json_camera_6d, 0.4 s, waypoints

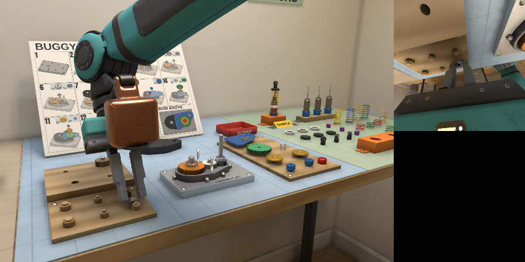R -101 95 477, 23 96 -18, 88 -13 45, 18. Camera 1044, 0 -97 -26
{"arm": {"position": [-0.101, 0.095, 0.477], "rotation": [-0.413, 0.260, 0.873, 0.881, -0.128, 0.455], "gripper": 0.018}}

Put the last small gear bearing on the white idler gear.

{"arm": {"position": [-0.097, 0.056, 0.474], "rotation": [-0.179, 0.144, 0.973, 0.981, -0.053, 0.189], "gripper": 0.000}}
